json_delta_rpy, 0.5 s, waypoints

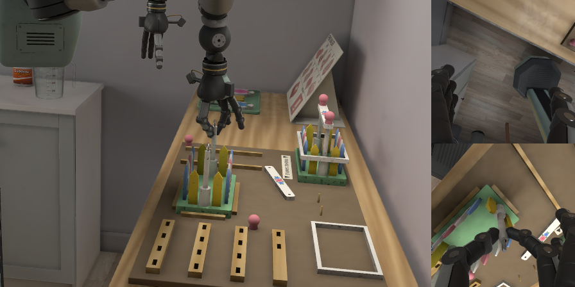R 461 -92 157, 7 4 -100, 84 53 8, 6, tips 0 -13 144, 23 78 145, 0 11 146, -23 78 145. L 407 426 228, 0 0 -100, 0 -100 0, 126, tips 0 76 145, 23 -74 147, 0 -74 147, -23 -74 147. Base. Camera 21 -1534 631, 28 91 -32, 96 -27 7

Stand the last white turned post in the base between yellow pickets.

{"right": {"position": {"x": 0.0, "y": 0.0, "z": -2.0}, "rotation": {"roll": 0.1, "pitch": -0.1, "yaw": 0.0}, "grip": 0.00, "thumb": {"thumb_x": 0.0, "thumb_y": -5.4, "thumb_z": 1.5}, "index": {"index_x": 0.0, "index_y": 4.0, "index_z": -2.0}, "middle": {"middle_x": 0.0, "middle_y": 0.5, "middle_z": 0.0}, "ring": {"ring_x": 0.0, "ring_y": 4.5, "ring_z": -3.0}}, "left": {"position": {"x": 0.2, "y": -0.3, "z": 0.4}, "rotation": {"roll": -0.1, "pitch": 0.4, "yaw": 0.0}}}
